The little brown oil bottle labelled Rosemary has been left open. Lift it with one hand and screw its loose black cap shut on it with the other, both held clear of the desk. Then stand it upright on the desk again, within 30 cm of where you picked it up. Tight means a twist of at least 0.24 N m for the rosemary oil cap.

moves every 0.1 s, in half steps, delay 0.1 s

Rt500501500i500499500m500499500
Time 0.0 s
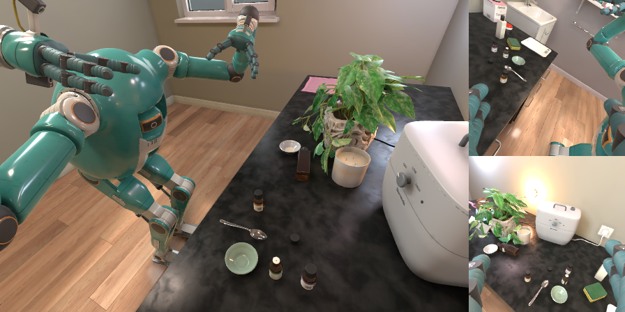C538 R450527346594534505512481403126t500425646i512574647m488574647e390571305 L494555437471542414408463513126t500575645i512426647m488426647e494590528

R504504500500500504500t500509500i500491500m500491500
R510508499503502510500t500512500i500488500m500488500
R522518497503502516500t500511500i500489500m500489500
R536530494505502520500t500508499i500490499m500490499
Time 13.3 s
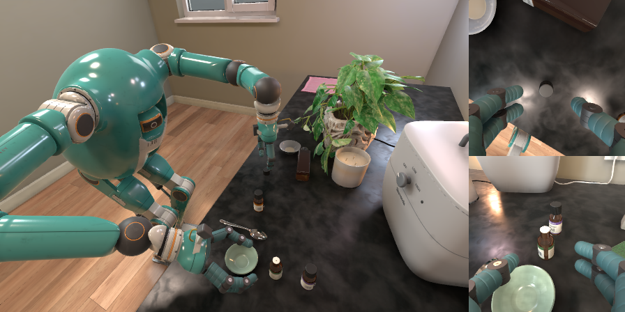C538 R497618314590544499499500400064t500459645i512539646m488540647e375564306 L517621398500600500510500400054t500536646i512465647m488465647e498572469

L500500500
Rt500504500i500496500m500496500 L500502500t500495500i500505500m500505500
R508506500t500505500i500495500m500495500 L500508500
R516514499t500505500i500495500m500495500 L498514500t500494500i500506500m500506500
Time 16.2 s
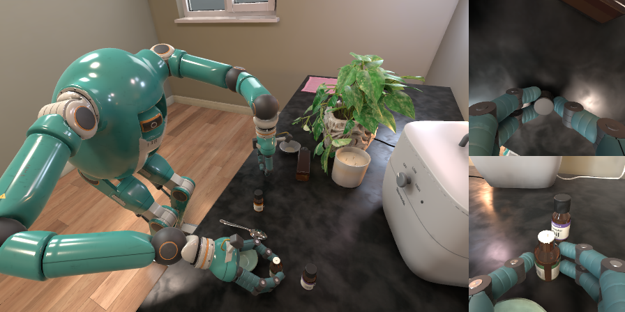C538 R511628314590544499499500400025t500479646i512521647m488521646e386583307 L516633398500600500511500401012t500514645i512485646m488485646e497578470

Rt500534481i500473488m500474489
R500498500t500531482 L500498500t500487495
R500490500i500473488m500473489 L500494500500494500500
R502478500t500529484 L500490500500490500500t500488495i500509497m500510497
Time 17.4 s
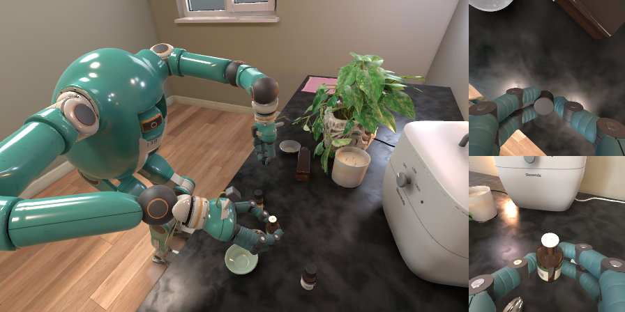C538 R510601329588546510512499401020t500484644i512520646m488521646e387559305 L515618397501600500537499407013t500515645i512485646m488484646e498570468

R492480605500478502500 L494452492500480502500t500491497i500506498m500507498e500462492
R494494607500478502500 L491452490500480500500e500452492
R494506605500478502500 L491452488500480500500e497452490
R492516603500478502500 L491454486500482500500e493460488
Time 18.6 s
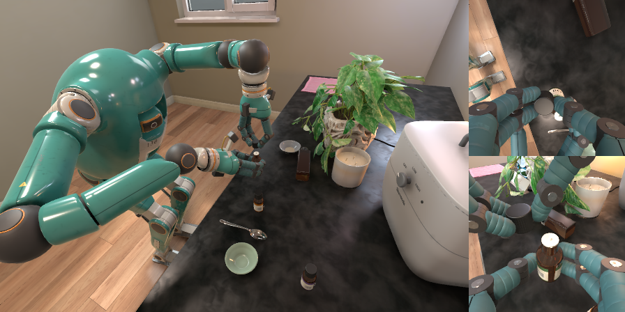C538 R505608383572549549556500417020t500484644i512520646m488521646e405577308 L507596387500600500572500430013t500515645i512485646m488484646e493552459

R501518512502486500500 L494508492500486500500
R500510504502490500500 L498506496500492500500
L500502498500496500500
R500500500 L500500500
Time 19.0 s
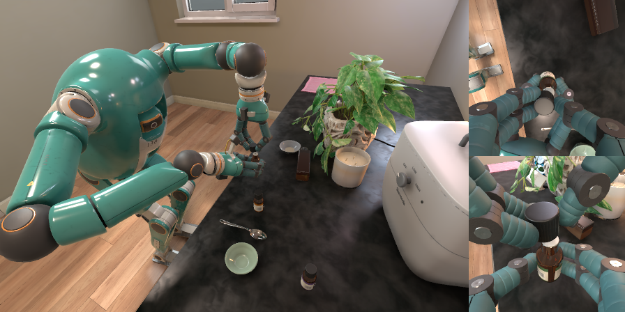C538 R505611386566548557565500424020t500484644i512520646m488521646e407577308 L506597385500600500579500438013t500515645i512485646m488484646e492553457

hold
hold
hold
Rt500528485m500472487 L504502498502500502500
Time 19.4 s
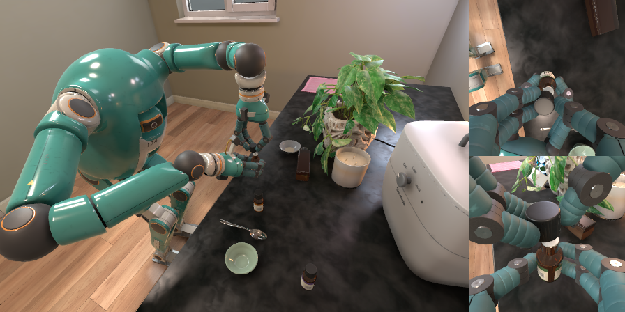C538 R505612387566548557565501424020t500484644i512520646m488521646e407577308 L506597385500600500579500439013t500515645i512485646m488484646e492553457

L508502498506500502500
L506504498506500502500
L504508498506500502500
R500500500 L502510500
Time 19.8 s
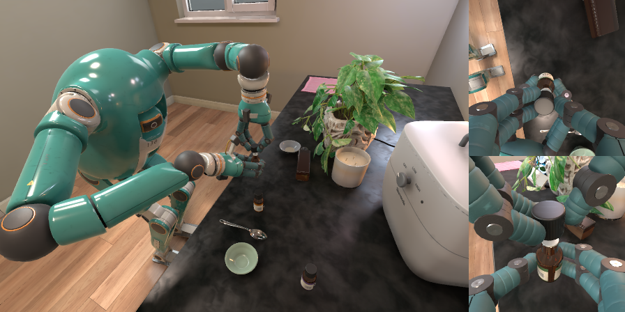C538 R505612386566548557565501424020t500484644i512520646m488521646e407577308 L507598384499600503579503439013t500515645i512485646m488484646e490552453

L502510500
L502510500
L500510500
L498510500t500493498i500505499m500506498
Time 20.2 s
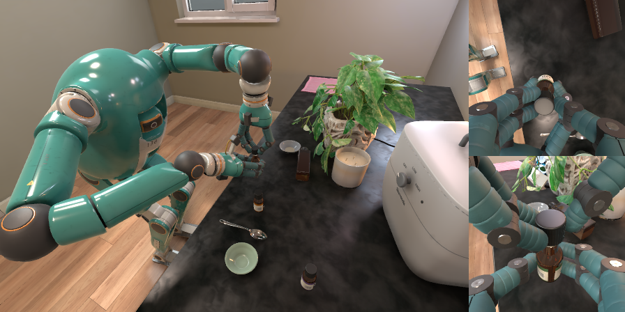C538 R505612387566548557565501424020t500484644i512520646m488521646e407577308 L507600384499600505579504439013t500515645i512485646m488484646e490553453

L500510502
L500508502
L500508500t500494498i500504498m500505498
L500506500t500495498i500503498m500504498
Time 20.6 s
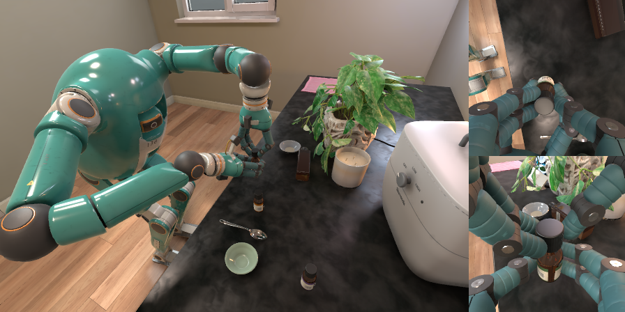C538 R505612386566548557565501424020t500484644i512520646m488521646e407577308 L507602385499600504579504439013t500515645i512485646m488484646e490555454

L500506500t500497499i500502499m500503499
hold
Lt500494498i500504499m500505499
Lt500493497m500506498
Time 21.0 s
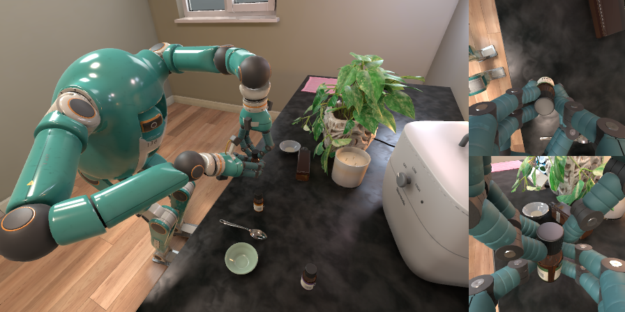C538 R505612386566548557565501424020t500484644i512520646m488521646e407577308 L507603385499600504579504439014t500516646i512485646m488484646e490555454

Li500505498
L500502500500504500500i500504499
L500502500500520500500
L500502500500540502500t500492498i500505499m500507498
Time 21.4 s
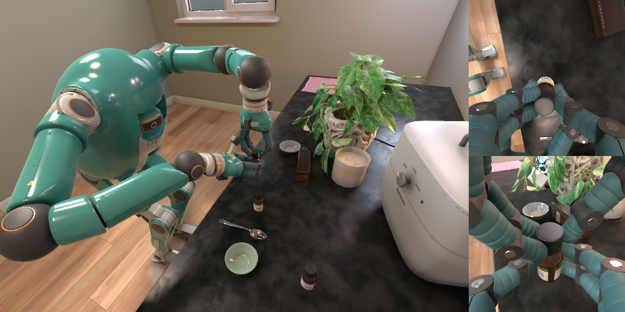C538 R505612386566548557565501424020t500483644i512520646m488521646e407577308 L507603385499600504577504436013t500515645i512485646m488485646e490555454

L500502498500564502500t500491497i500506498
L498502498500582502500
Rt500528486m500471486 L498502498500590504500t500493497i500505498m500506498
L498502500500592504500t500495498i500504499m500505498
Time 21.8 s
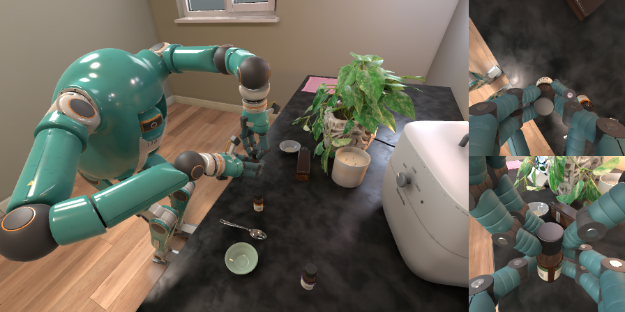C538 R505612386566548557565501424020t500483644i512519646m488521646e407577308 L507603384499600505537505407013t500515645i512485646m488484646e490555453

L498504500500592504500i500503499
L498502500498592504500t500496498
L498502500498592504500t500494498i500504499
L498502500500592502500t500493497i500505498m500506498
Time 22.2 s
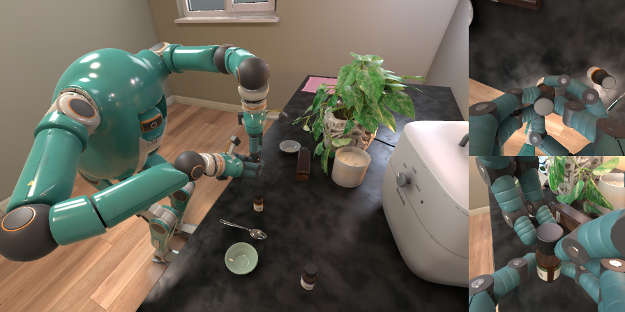C538 R505612386566548557565501424020t500483644i512519646m488520646e407577308 L506603384499600504470504405014t500515645i512485646m488484646e491554454

L498502500500592502500t500491497i500507498m500508498
L498502500500592504500
L500504502500592504500t500490496m500509497
L500502502500592504500t500491497m500508497
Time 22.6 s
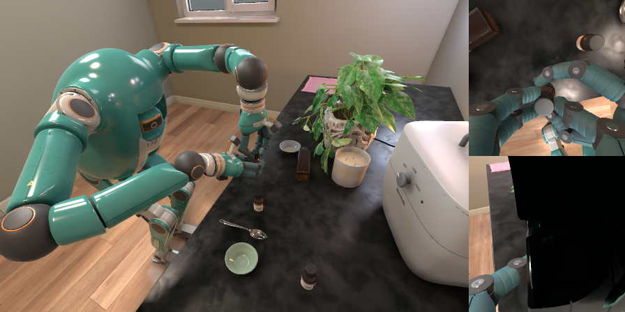C538 R505612386566548557565501424020t500483644i512519646m488520646e407577308 L506603384500600504417502445013t500515645i512485646m488485646e491554454

L498502500500590504500t500492497i500505498m500507498
L498502500500590502500t500493497m500506498
L500502502500592502500t500493498i500504499
L500502502500592504500
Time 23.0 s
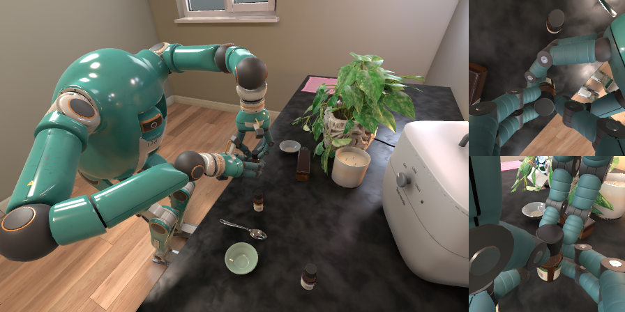C538 R505612386566548557565501424020t500483644i512519646m488520646e407577308 L506603385501600504400500509013t500515645i512485646m488485646e491554455

L500504502500592504500
L502504502500592504500
L502502502500592504500t500494498m500505499
L502502500500586504500t500495498i500503499m500504499
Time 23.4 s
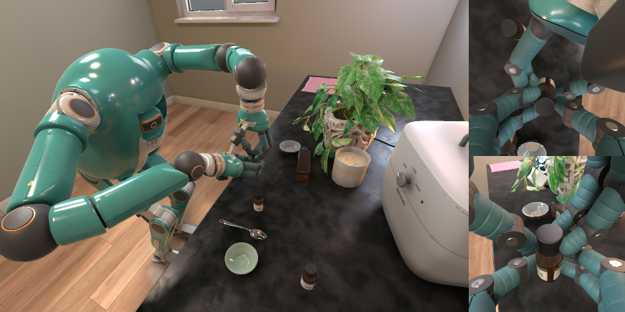C538 R505612386566548557565501424020t500483644i512519646m488520646e407577308 L506603385500600503428497569013t500515646i512485646m488485646e492554456

L502502500500570502500i500502499m500503499
L500504500500550502500t500496499
L500502500500526500500
Lt500494498i500503499m500504499
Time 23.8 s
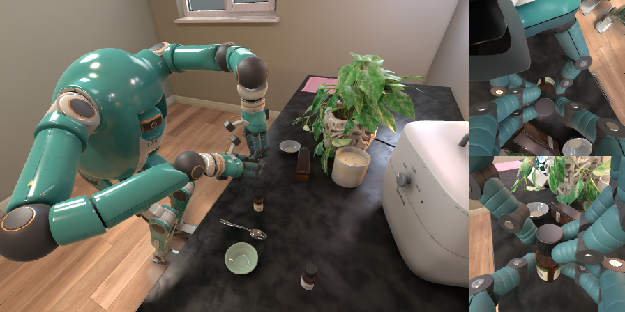C538 R505612386566548557565501424020t500483644i512519646m488520646e407577308 L506603385499600503466497594014t500516646i512485646m488485646e492554456

Lt500493497
L500504500500500500500
Lm500505498
Lt500492498i500504499m500506498
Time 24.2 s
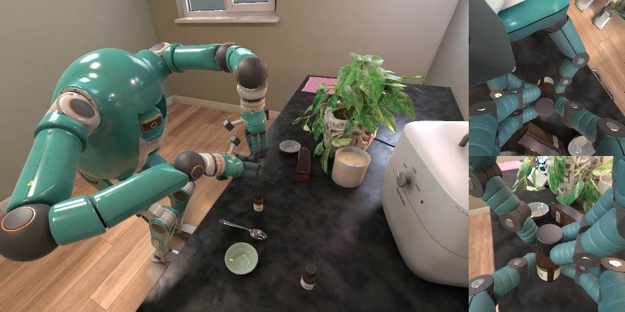C538 R505612386566548557565501424020t500483644i512519646m488520646e407577308 L506603386500600503468497595013t500515645i512485646m488485646e492554456

L500500500t500495498i500503499m500504498
Lt500499500i500501500m500501500
L500500498500494500500t500501500i500499500m500499500
L500498498500484500500t500502500i500497500m500497500
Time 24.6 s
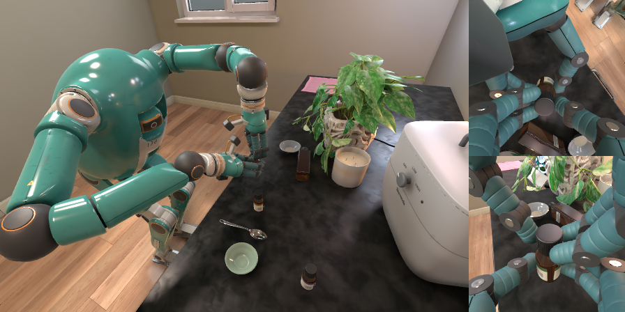C538 R505612386566548558565501424020t500483644i512519646m488520646e407577308 L506603386500600503468497595014t500516645i512485646m488485646e492554456

L500498498500466500500t500503499i500496500m500496500
L498498498500434498500t500506499i500494500m500494500
L498500498500404496500t500508500i500494501
L498500498500392496500t500506500m500496500
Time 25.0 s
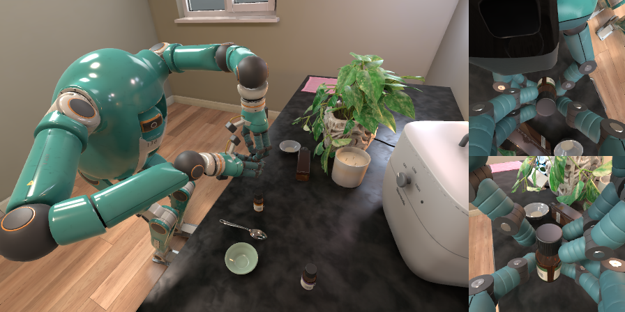C538 R505611387566548558565501424020t500483644i512519646m488520646e407577308 L506603385499600504444497583021t500520645i512481646m488481646e492554456

L500500498500390496500t500502500
L500500498500390496500
L500500498500390494500i500499500
L500500498500390494500
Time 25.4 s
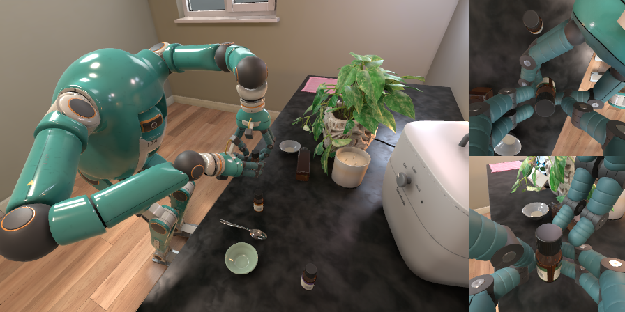C538 R505612386566548557565501424020t500483644i512519646m488520646e407577308 L506603385500600504400499507030t500525645i512477647m488477646e491553455

L502500498500390496500
L502500498500390496500
L502500498500390496500
L502500498500390496500
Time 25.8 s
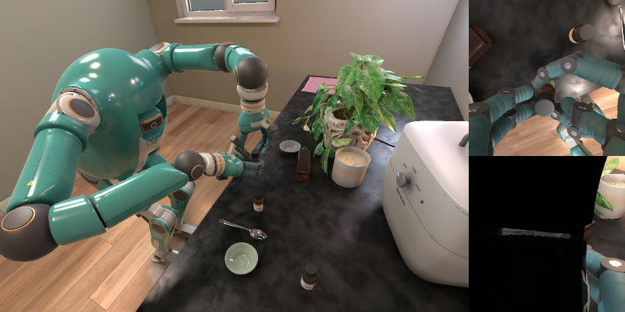C538 R505612386566548557565501424020t500483644i512519646m488520646e407577308 L506603384500600504420503440031t500525645i512477647m488477646e491553454

L502500500500390496500
L502500500500390496500
L502500500500390496500
L502500500500390496500
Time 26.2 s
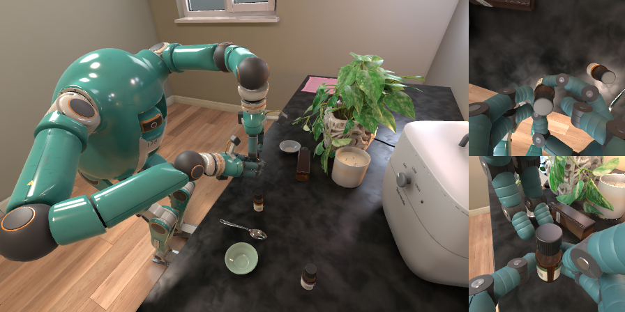C538 R505612386566548557565501424020t500483644i512519646m488520646e407577308 L507603384499600505499505400031t500525645i512477647m488477646e490553454

L502500502500390496500
L504500504500390496500t500500501
L502500502500390496500e502508502
L500500502500390496500
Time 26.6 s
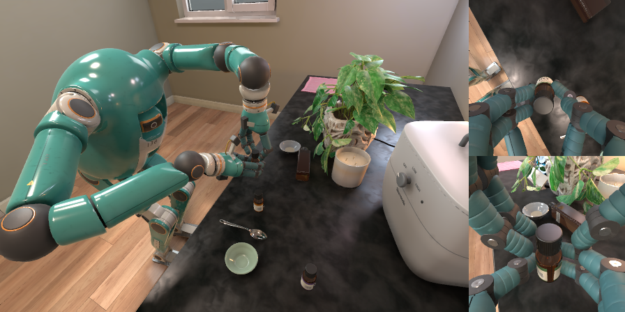C538 R505612386566548557565501424020t500483644i512519646m488520646e407577308 L507603385499600504565504424031t500524645i512477647m488477646e490553454

L498500502500390496500
L500500504500390496500
L500500502500390496500
L500500502502390496500
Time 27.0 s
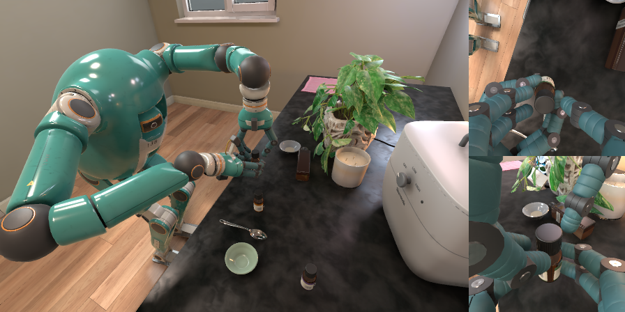C538 R505612387566548557565501424020t500483644i512519646m488520646e407577308 L507603385499600503600501505031t500524646i512477647m488477646e491554455

L498500502500396496500
L498500502500416498500
L500500502500442498500
L500500500500472500500
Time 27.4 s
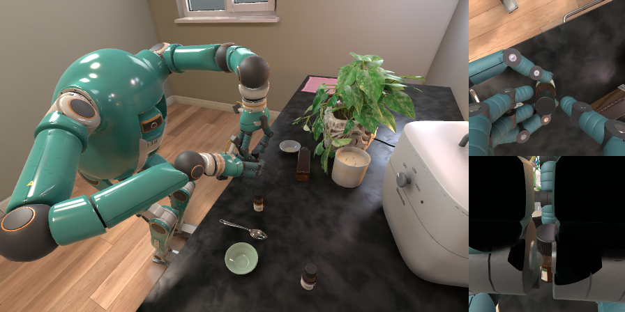C538 R505612387566548557565501424020t500483644i512519646m488520646e407577308 L507603386499600503574499567031t500524646i512477647m488477646e492554456

hold
hold
L500498500t500497500i500502500m500501501
Lt500494500i500505500m500504501
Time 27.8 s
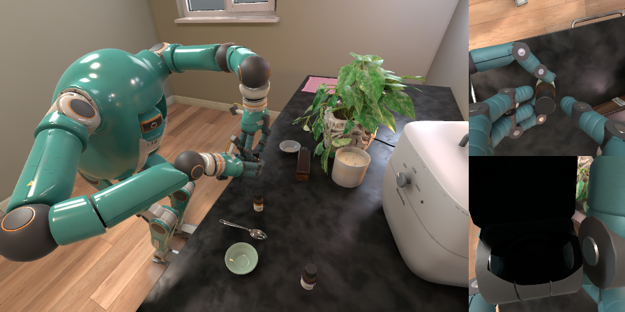C538 R505612386566548557565501424020t500483644i512519646m488520646e407577308 L507603385498600503569499572031t500524646i512477647m488477646e492554456

L498498500i500505500
L498498500t500494500i500505500m500506500
Lt500494500i500505500m500506500
L500498500500502500500t500494500i500505500m500506500
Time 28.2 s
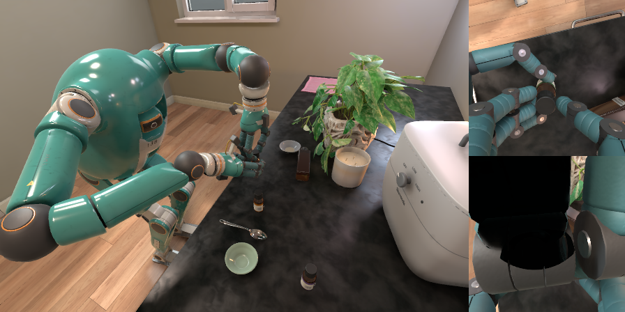C538 R505612386566548557565501424020t500483644i512519646m488520646e407577308 L507603386498600503570499572019t500518646i512482647m488482647e492554456

L500500500t500499500i500505500m500506500
L500500500500504500500t500493497i500505498m500505498
L500500500500516500500t500480490i500514494m500514493
L500500500500534500500t500468482i500522489m500522489
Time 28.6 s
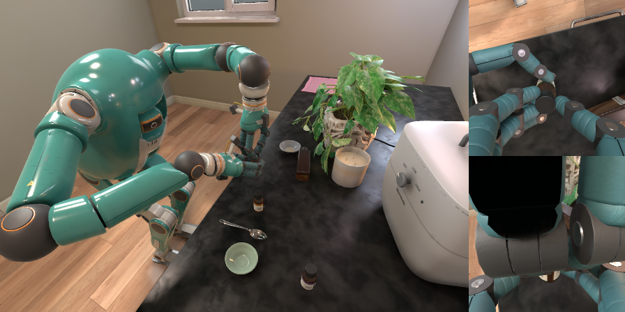C538 R505612386566548557565501424020t500483644i512519646m488520646e407577308 L507603385499600503572499570014t500516646i512485647m488485647e492554456

L500500500500564500500t500466479i500525487m500525487
L502500498498588502500t500468480
L502498498498598502500
L500498498500600502500t500469481
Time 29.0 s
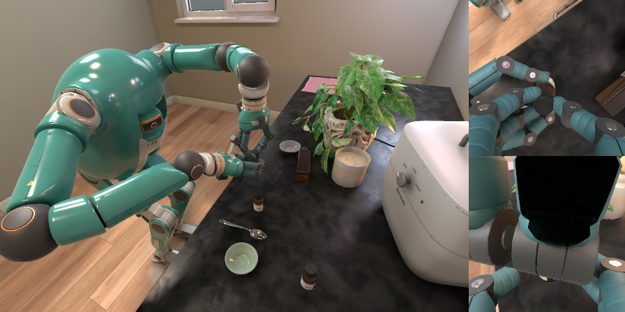C538 R505611386566548557565500424020t500483644i512519646m488520646e407577308 L507603385499600503594500534010t500513645i512486646m488486646e492554456

L500498498500602502500
L500498498500602502500
L500498498498602502500
L498498498498602502500
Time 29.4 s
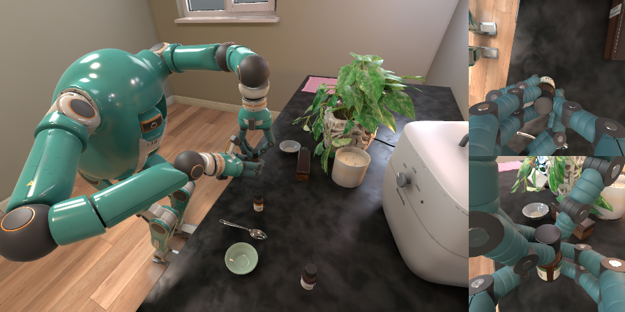C538 R505611386566548557565500424020t500483645i512519646m488520645e407577308 L507603385499600503588502453010t500513645i512486646m488486646e492554456

L498498498498602502500
L498498498498602502500
L498498500500602502500
L498498500500602502500
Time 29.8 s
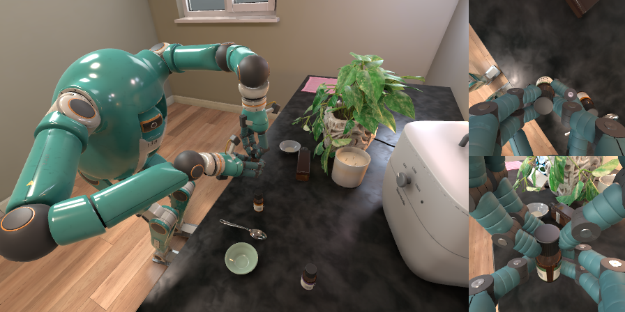C538 R505611386566548557565500424020t500482645i512518646m488520645e407577308 L507603385499600502532502405010t500513645i512486646m488486646e492554456

L498498500498602502500
R500502500 L498498500498602502500
L500498500498602502500
L498498500498602502500
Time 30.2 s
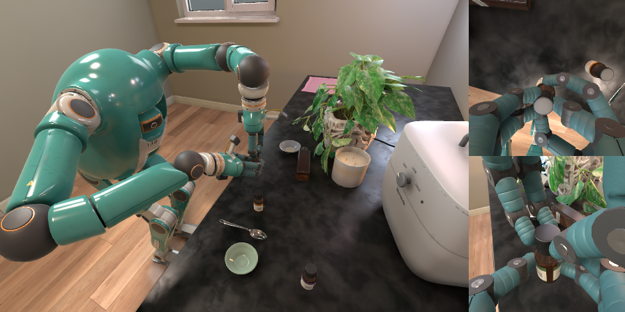C538 R505611386566548557565500424020t500482645i512519646m488520645e407577308 L506603385498600502467501405010t500513645i512486646m488486646e492554456

L498498500498602502500
L500498502498600502500
L500498502500594502500
L500498502500584502500
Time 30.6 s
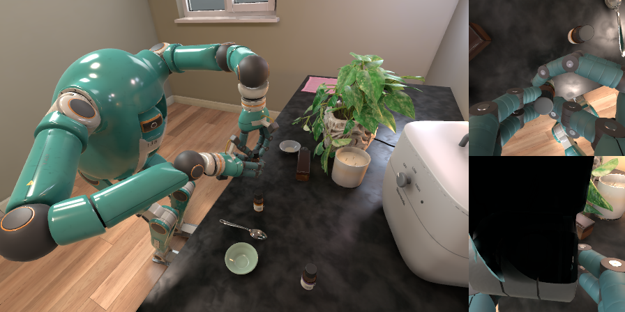C538 R505611386566548557565500424020t500482645i512519646m488520645e407577308 L506603385498600502408498461010t500513645i512486646m488486646e492554456

L500498500498570502500
L500496500498560502500
L500496500500556502500
L500498500500554500500
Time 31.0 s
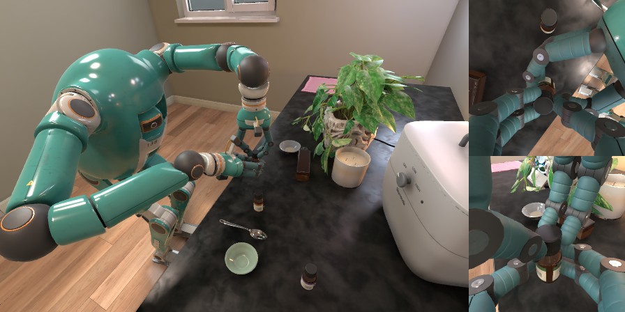C538 R505611386566548557565501424020t500482645i512519646m488519645e407577308 L506603385497600502401497510010t500513645i512486646m488486646e492554456

L500498500500554500500
L500498500500554502500
L500498500498556502500
Rt500531484i500475490m500474488 L500498500498554502500
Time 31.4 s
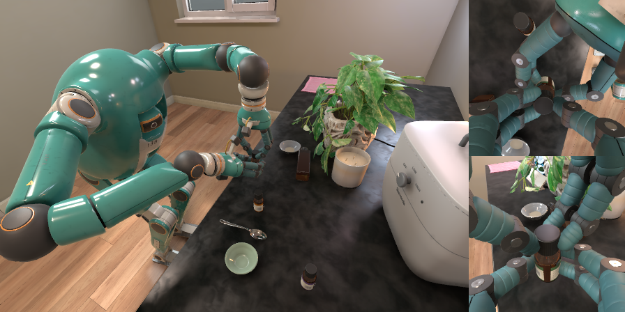C538 R505611386567548557565501424020t500481646i512518646m488518644e407577308 L506603386498600503412497547010t500513645i512486646m488486646e492554457

L500496500500542502500
L500496498500528502500
Rt500532482i500476490m500477489 L500498496500522500500i500526487m500524488
L498498496500520500500
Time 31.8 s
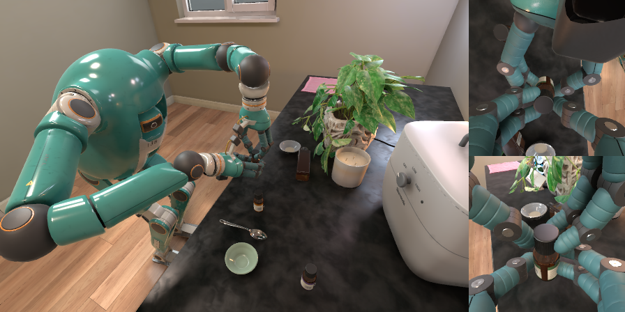C538 R505611386567548557564501423020t500480646i512518645m488517644e407577308 L506603386497600503426496567010t500513645i512484646m488487646e492554456

L498498498498520500500
L500498498498520502500
R500500500500500500500 L500500500500496500500
Li500527486m500522489
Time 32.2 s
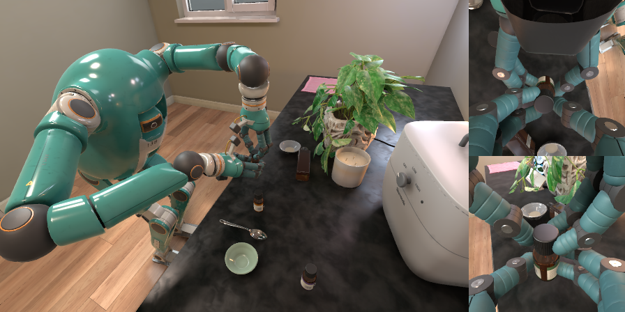C538 R505611386567548557564501423020t500480646i512518645m488516643e406577308 L506603386498600503436496577010t500513645i512484646m488488646e492554457

hold
Rt500533482i500477491m500478491
hold
L500500500502504500500
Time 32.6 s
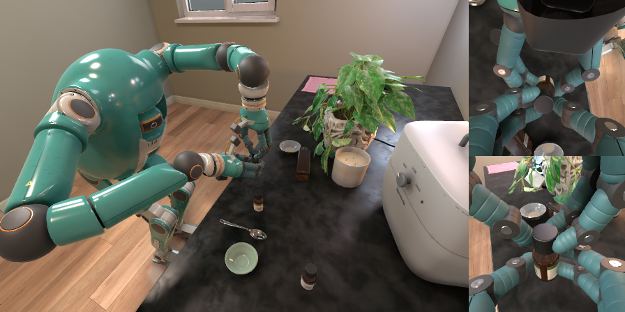C538 R505611385567548556564502423020t500480646i512518645m488516643e406577308 L506603386498600503432497573010t500513645i512484646m488488646e492554457

L500500500502514502500
L500500500500522502500
L500500500500526502500
L498500500500526500500
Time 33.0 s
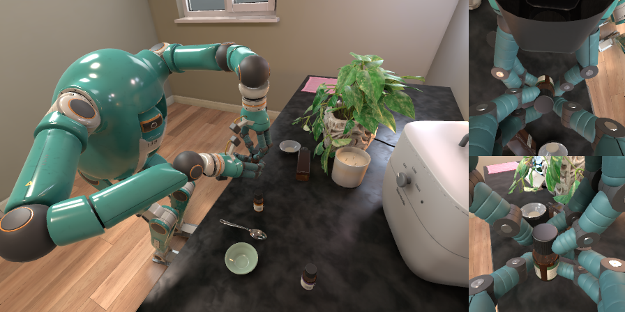C538 R505611385567548556564502423020t500480646i512518645m488517643e406577308 L506603386498600503439496579010t500513645i512484646m488488646e492554456

hold
hold
Rt500534481 Lt500472484i500526488m500519491
Lt500487494i500512495m500509496
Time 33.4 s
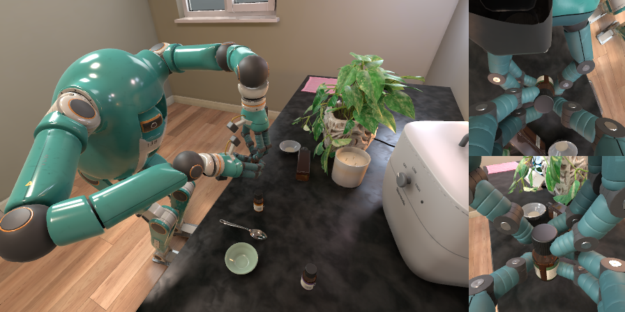C538 R505611385567548556563502423020t500480646i512518645m488516643e406577308 L506603386499600503446497584010t500513645i512484646m488488646e492554457

L500500500500502502500t500501500i500500501m500499500
L500498500t500502500i500499500m500498500
L500490500t500502500i500498500m500497500
L500482500t500503499i500497499m500495500
